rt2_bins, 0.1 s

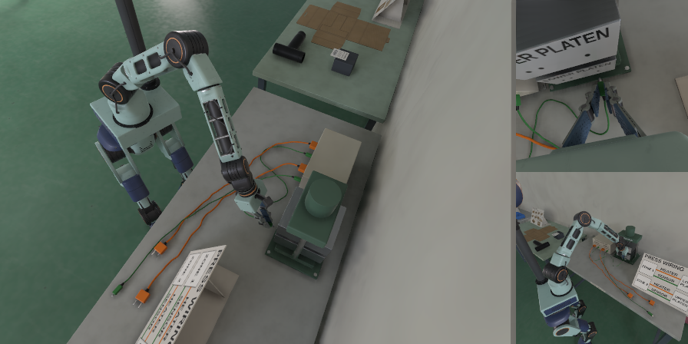R 664 130 86, 40 17 -90, 39 -92 0, 13. Base. Camera 923 -224 1071, -37 40 -84, 66 74 6

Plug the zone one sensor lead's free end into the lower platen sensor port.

0 131 129 128 126 128 126 255 128 128 128
